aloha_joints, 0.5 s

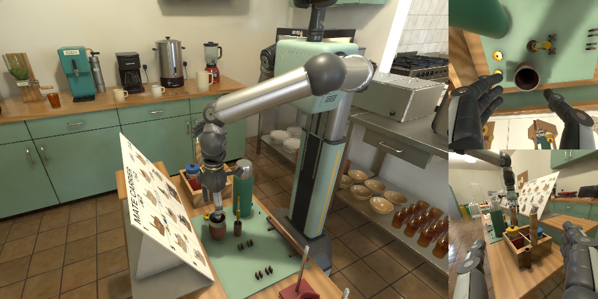R joints -21 36 13 111 -53 28 115, 448 -198 188, 50 87 -3, 87 -50 -1, 126, tips 0 -75 145, 23 74 147, 0 74 147, -23 74 147. L joints 103 29 -126 77 -63 18 37, 619 254 144, 0 -1 -100, 20 98 -1, 69, tips 0 44 145, 23 -42 146, 0 -42 147, -23 -43 146. Torso joints 773. Base. Camera 851 810 682, -38 -79 -48, -90 43 0
[1.803, 0.509, -2.201, 1.345, -1.104, 0.314, 0.646, 0.55, 0.000, 0.044, 0.145, 0.023, -0.042, 0.146, 0.000, -0.042, 0.147, -0.023, -0.043, 0.146, -0.363, 0.621, 0.227, 1.942, -0.927, 0.483, 2.008, 1.00, 0.000, -0.075, 0.145, 0.023, 0.074, 0.147, 0.000, 0.074, 0.147, -0.023, 0.074, 0.147, 0.773, 0.000, 0.000, 0.000]

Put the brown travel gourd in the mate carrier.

[1.750, 0.530, -2.152, 1.326, -1.125, 0.272, 0.604, 0.55, 0.000, 0.045, 0.145, 0.023, -0.043, 0.146, 0.000, -0.042, 0.147, -0.023, -0.042, 0.146, -0.363, 0.621, 0.228, 1.943, -0.927, 0.482, 2.009, 1.00, 0.000, -0.075, 0.145, 0.023, 0.074, 0.147, 0.000, 0.074, 0.147, -0.023, 0.074, 0.147, 0.773, 0.000, 0.000, 0.000]
